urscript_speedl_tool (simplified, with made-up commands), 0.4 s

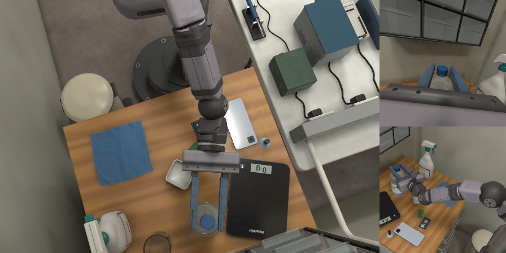R 45 782 -67, -6 10 -99, -100 1 6, 48. Camera 987, 1 98 20, 100 -1 0

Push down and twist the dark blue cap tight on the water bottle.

speedl(in_tool([0.002, -0.002, 0.002, 0.00, 0.00, -0.02]), a=5)
rq_move(238)
